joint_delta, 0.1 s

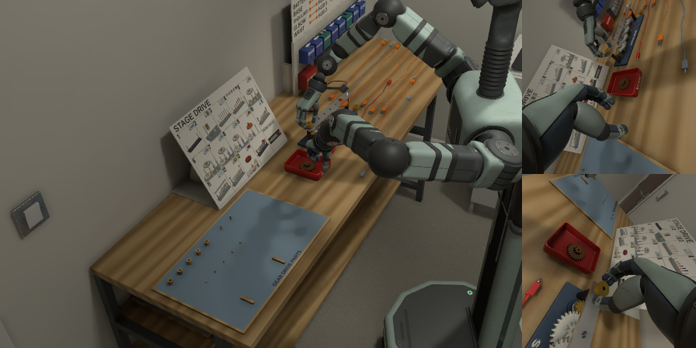R joints 133 17 -23 94 -43 -17 -51, 537 -300 103, 0 0 -100, 72 69 0, 29, tips 13 19 104, 20 60 105, 5 60 105, -8 34 55. L joints 110 24 73 100 42 -6 -71, 496 -24 139, 0 0 -100, -45 89 0, 40, tips 13 -13 105, 20 -65 105, 6 -66 106, -9 -34 55. Torso joints 744. Base. Camera 479 1378 1203, 11 -78 -62, -99 -9 -7

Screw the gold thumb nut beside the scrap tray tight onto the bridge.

R415555538317372292394500t499500500i500500500m500499500r500500500 L500500500500500500500501t500501500i500500500m500500500r500500500
